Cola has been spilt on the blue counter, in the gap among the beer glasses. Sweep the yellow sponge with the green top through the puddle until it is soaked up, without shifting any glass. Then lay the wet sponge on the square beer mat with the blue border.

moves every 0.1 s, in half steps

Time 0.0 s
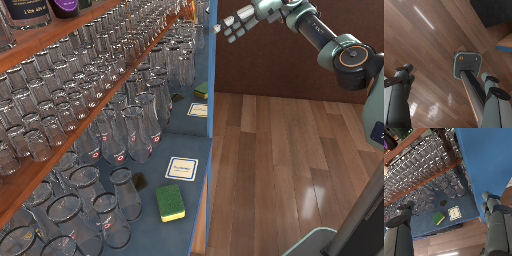C538 R521554418419559506535540585126t500425646i512574647m488574647e583555484 L637609261500600500445500583126t500575645i512426647m488426647e714536256

R502498501t500501500i500499500m500499500 L502498501
R501500493496500499500t500505500i500495500m500495500
R500504480488498496500
R501508460479496491500t500502500i500500499m500500499
R502516438468496485500t500507502i500495501m500495501
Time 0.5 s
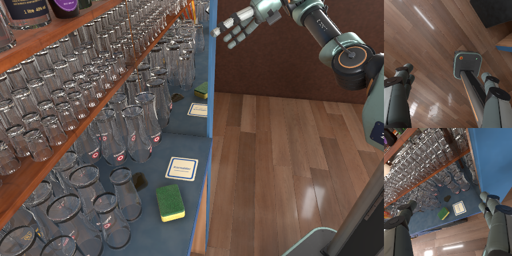C538 R520556412422563498536548580123t500430646i512570647m488570647e588549484 L636609261500600500445500583126t500575645i512426647m488426647e714536256

R506522421460498479500t500501500i500499500m500499500
R507526409456498476500t500506502i500494502m500494502
R510530406455500473500t500498499i500501500m500501500
R512534406452502470500i500501499m500501499
R514534407450504466500
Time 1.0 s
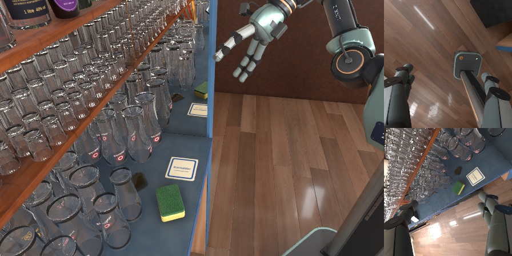C538 R523565387438573471551565556118t500432646i512567647m488567647e600527473 L637609261500600500445500583126t500575645i512426647m488426647e714536256

R516536408450506464500
R517536407446510458500
R518536408444514454500i500501500m500501500
R516534411442518447500
R516534414439524442500
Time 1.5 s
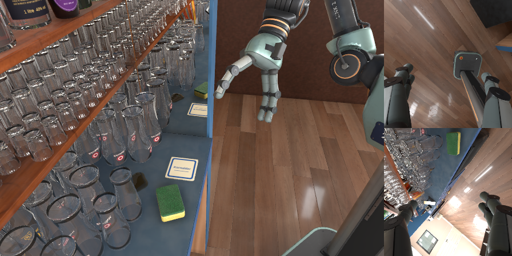C538 R527575361463571440582555514120t500431646i512568646m488568646e592518463 L637609261500600500445500583126t500575645i512426647m488426647e714536256

R511532420438528437500
R506528434440532433500
R500524452447532438500
R496520466458528447500
R494514475463524453500
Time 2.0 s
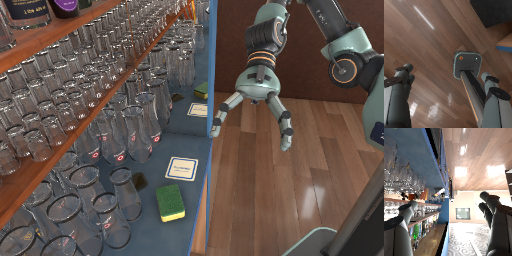C538 R527581346477552418596500473120t500431646i512568647m488568647e576524461 L636609261500600500445500583126t500575645i512426647m488426647e714536256

R495510484473518466500
R498506493485510481500
R498502499491508488500
R500502500493506489500
R500502500495504491500
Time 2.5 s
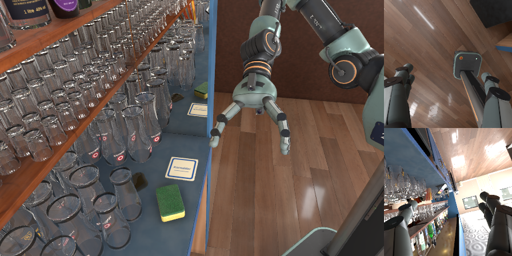C538 R526583344478545413591479465120t500431646i512568647m488568647e570530463 L637609261500600500445500583126t500575645i512426647m488426647e715536256

R497502500493506492500
R497502500492506491500
R500502500493506489500
R499502502495506491500
R500502500495506491500
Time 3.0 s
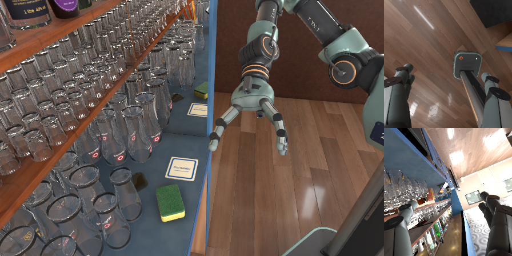C538 R525584343476541412587469462120t500431646i512568647m488568647e568532464 L636609261500600500445500583126t500575645i512426647m488426647e714536256

R500502500492504491500
R500502500492504491500
R497502500493506489500
R498502499493506489500
R497504500491506488500
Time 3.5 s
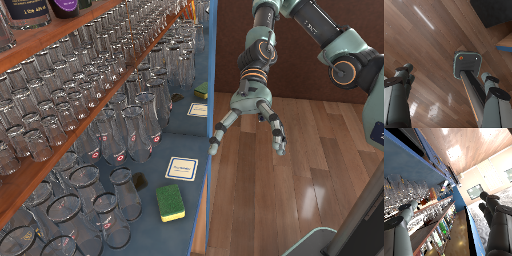C538 R524585343476538411583459461120t500431646i512568647m488568647e566536465 L636609261500600500445500583126t500575645i512426647m488426647e714536256

R496506502491510485500
R493506502489512481500
R493506502488512480500
R492506504488512480500
R492508504488510480500
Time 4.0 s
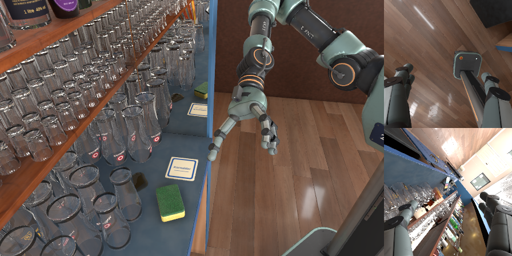C538 R522587343472532409569441458120t500431646i512568647m488568647e564543467 L636609261500600500445500583126t500575645i512426647m488426647e714536257

R493508502488510480500
R488514506482518471500
R477526510470530451500
R468536518459538435500
R462542526456544430500
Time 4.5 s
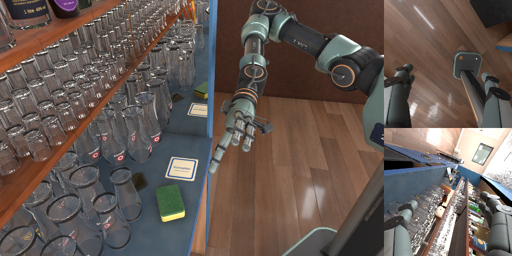C538 R515594345461521410526409467120t500431646i512568647m488568647e559561472 L637609261500600500445500583126t500575645i512426647m488426647e715536257

R461546531456544433500
R463550532456544433500
R464552533456544433500
R466554534455546434500e537642491
R466556534455548437500 L503500500
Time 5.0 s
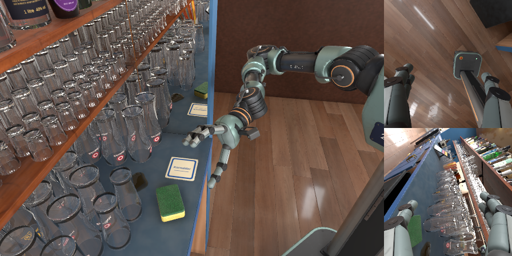C538 R504608354437518425460409512120t500431646i512568647m488568647e564599474 L636609261500600500445500583126t500575645i512426647m488426647e715536256

R468556531458548440500
R469554527462546445500
R471552521465546447500
R471554518466548446500
R475552513470550447500
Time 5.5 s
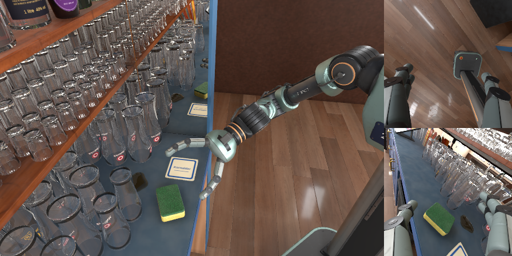C538 R494624361421533448439451562120t500431646i512568647m488568647e577636456 L637609261500600500445500583126t500575645i512426647m488426647e714536256

R478552508475552445500
R485546503479554443500
R492536501485554445500
R502524501492548451500
R509510502498540458500
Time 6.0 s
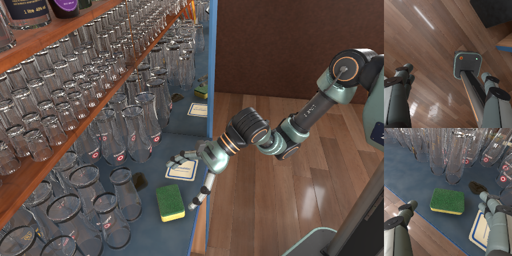C538 R492635362427565478462488592120t500431646i512568647m488568647e577651418 L636609260500600500445500583126t500575645i512426647m488426647e714536256

R512500504500530467500
R511496506501524476500
R508496506501514486500
R505498504501506496500
hold
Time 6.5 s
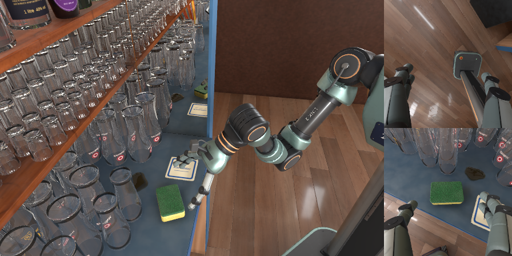C538 R494635363435575488475493596120t500431646i512568647m488568647e573649404 L636609261500600500445500583126t500575645i512426647m488426647e715536256

hold
hold
hold
hold
R499498504
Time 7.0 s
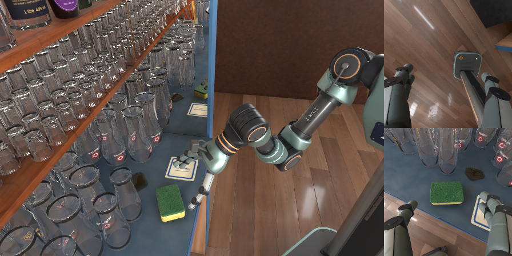C538 R494635363435575488475493596120t500431646i512568647m488568647e573649404 L637609261500600500445500583126t500575645i512426647m488426647e715536256

hold
hold
Rt500501500i500499500m500499500
R493508499t500505500i500495500m500495500
R484518498498500503500i500495500m500495500
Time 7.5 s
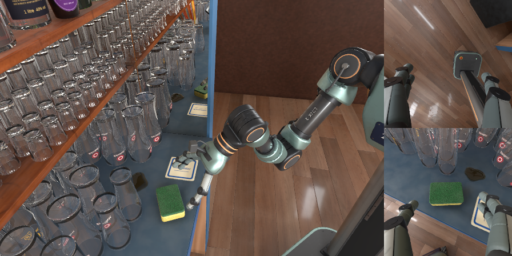C538 R493636363435575488475493596117t500433646i512567647m488567647e573649405 L637609261500600500445500583126t500575645i512426647m488426647e715536256

R475530496498500506500t500503501i500498501m500498501
R471536495499500507500t500511502i500492502m500492502
R472538494t500499500i500498500m500498500
R476536494499498504500t500507501i500492501m500492501
R482532497t500496498i500503499m500503499
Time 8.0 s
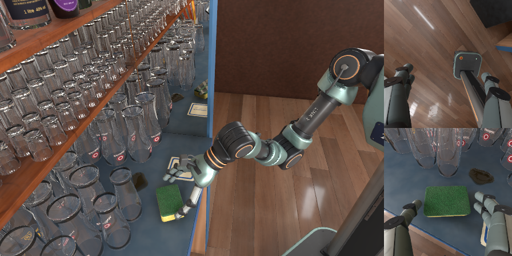C538 R485646361432572488474492596101t500441647i512558648m488558648e576650407 L636609260500600500445500583126t500575645i512426647m488426647e715536256

R488526499
R493518499
R494512501
R497506500t500499500
hold
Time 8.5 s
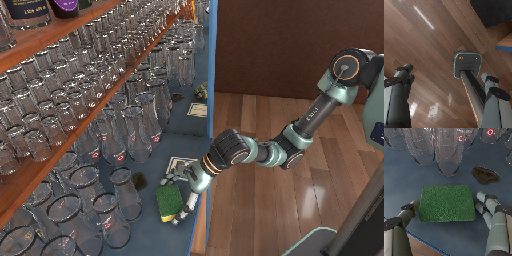C538 R483650360431572487474492596109t500436645i512563647m488563647e577651408 L636609261500600500445500583126t500575645i512426647m488426647e715536256

hold
hold
hold
hold
hold
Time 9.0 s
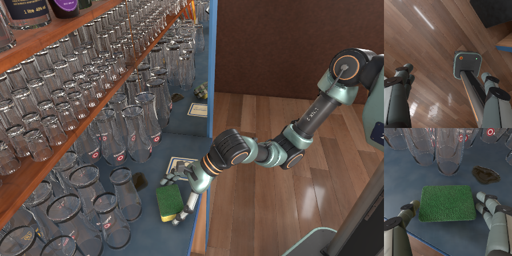C538 R483650360431572487474492596110t500436646i512563647m488563647e577651408 L637609261500600500445500583126t500575645i512426647m488426647e715536256

hold
hold
Rt500509500i500493500m500493500
R502498501t500513500i500489500m500489500
Ri500489500m500489500
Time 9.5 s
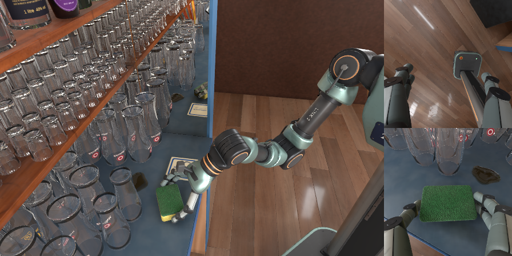C538 R483650360431572487474492596096t500443646i512557647m488557647e577651408 L637609261500600500445500583126t500575645i512426647m488426647e715536256

Rt500506500i500489500m500489500
Rt500504500i500496500m500496500
Rt500505500i500496500m500496500
Rt500507500i500496500m500496500
Rt500503500
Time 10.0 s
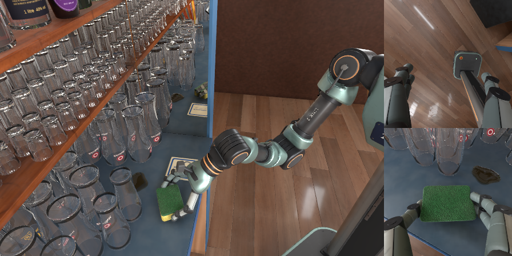C538 R483650360431572487474492596084t500449645i512549647m488550647e577651408 L637609261500600500445500583126t500575645i512426647m488426647e715536256

Rt500503500i500496500m500495500
Rt500504500
hold
Rt500502500i500498500m500498500
Rt500505500i500496500m500496500
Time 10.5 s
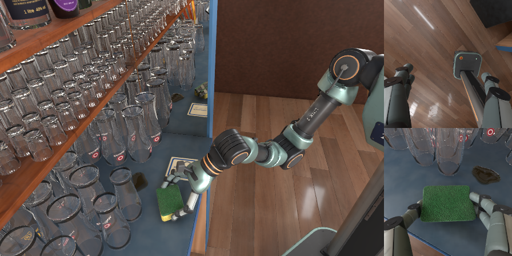C538 R483650360431572487474492596082t500449645i512548647m488549647e577651408 L637609261500600500445500583126t500575645i512426647m488426647e715536256

hold
R502490504500502500500
R501476506i500496500m500496500
R498470516500508500500t500505500
R494474534500516500500
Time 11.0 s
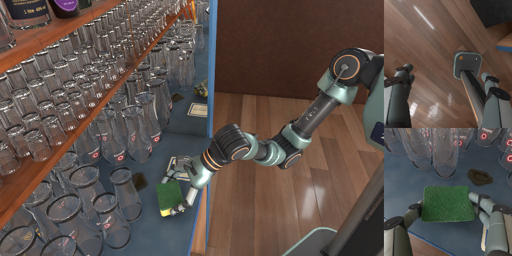C538 R483646362431572491479492597079t500451645i512546647m488548646e575650407 L637609260500600500445500583126t500575645i512426647m488426647e715536256

R490486548500522500500m500495500
R490498555500526500500i500496500
R490506553500526500500
R492506547500522500500t500505500
R494504534500516500500
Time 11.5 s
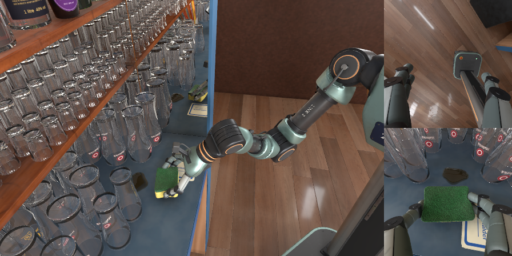C538 R480646376431572505500493600078t500452645i512545647m488548646e572649414 L636609261500600500445500583126t500575645i512426647m488426647e715536256

R497504523500512500500m500495500
R498502516500508500500
Ri500496500
Rt500505500
hold
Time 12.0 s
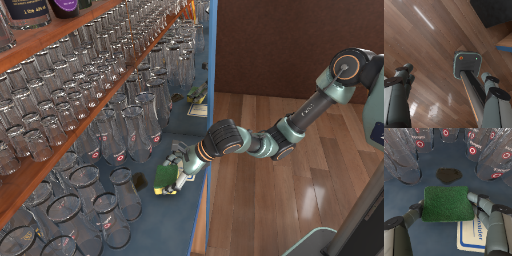C538 R480646378431572508504492600076t500452645i512544647m488547646e572648415 L636609261500600500445500583126t500575645i512426647m488426647e715536256

hold
R490500503m500495500
R479502504
R475502506500498500500t500505500
R475502506
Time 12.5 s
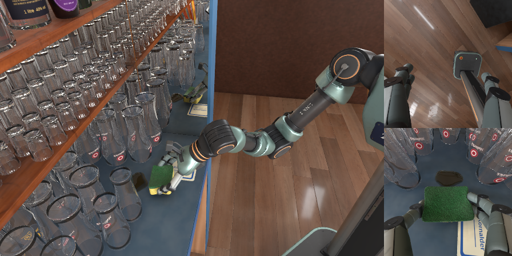C538 R475647379431572508504492600076t500453645i512544647m488546647e569647416 L636609261500600500445500583126t500575645i512426647m488426647e715536256

R475502506499498502500
R475506506t500504500m500496500
R476510504
R478510506
R477508507t500503500i500498500
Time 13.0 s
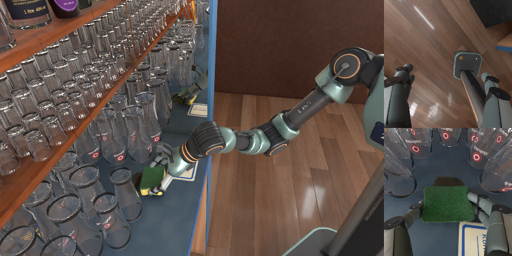C538 R469650380431572507503493600076t500453645i512544647m488546646e566645417 L636609261500600500445500583126t500575645i512426647m488426647e715536256

R475506506m500497500
R475502506
R474502508
R474500508t500504500i500497500m500496500
R474500508
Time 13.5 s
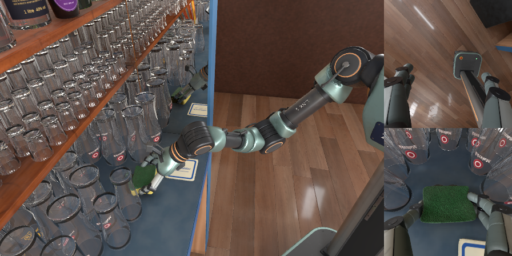C538 R461650381431572507503493600076t500452645i512545647m488547646e562642417 L637609261500600500445500583126t500575645i512426647m488426647e715536256

R474500508t500505500
R474498508
R474500508
R477500507500502500500
R491498508500508500500
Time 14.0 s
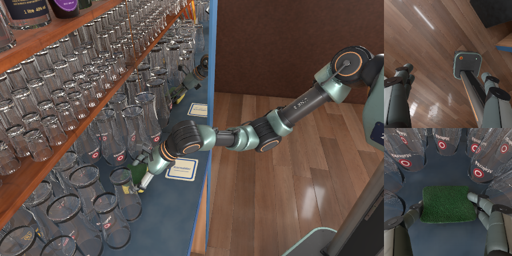C538 R455650383431572508504493600076t500452645i512545647m488546646e558639416 L636609261500600500445500583126t500575645i512426647m488426647e715536256

R507498511500512500500t500504500
R519498505500508500500
R526500500500504500500
R530500498
R528500496
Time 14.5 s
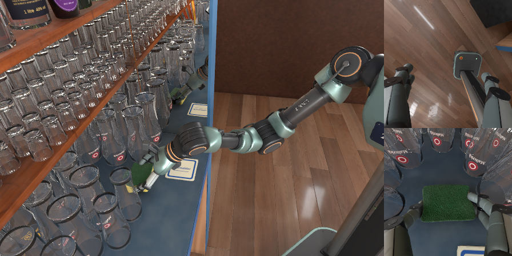C538 R460650383431572512510493599076t500452645i512545647m488546646e561641416 L636609261500600500445500583126t500575645i512426647m488426647e715536256

R529500495
R529500495
R528498496
R528496496
R526490495
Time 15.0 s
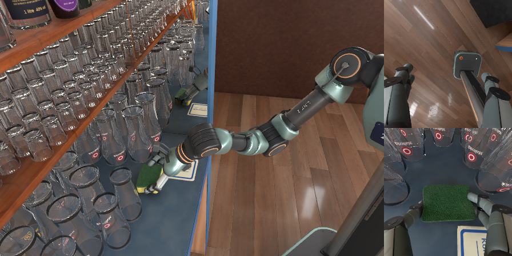C538 R467650382431572512510493599076t500452645i512545647m488546646e565644416 L636609261500600500445500583126t500575645i512426647m488426647e715536256

R522486497
R522482497
R520482498
R511488499
R504494501
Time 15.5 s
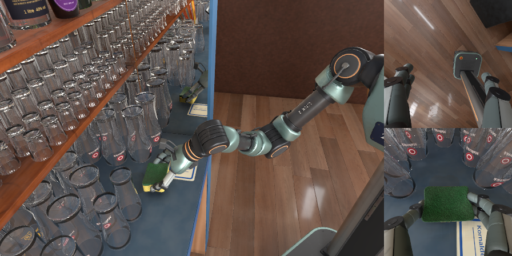C538 R472647381431572512510493599076t500452645i512545647m488546646e566645415 L637609261500600500445500583126t500575645i512426647m488426647e715536256

hold
R500498503
R502498504
R512494507
R526490512
